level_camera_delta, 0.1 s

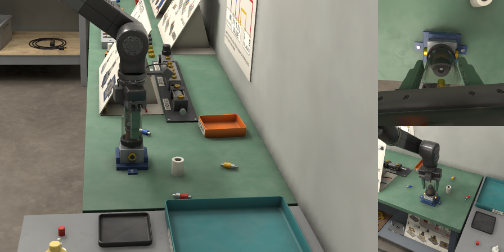R -116 655 1438, 0 100 0, 29 0 -96, 61. Base. Camera 752, 2 41 91, 100 -4 0

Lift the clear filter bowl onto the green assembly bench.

R500500500500500500452 B500500500
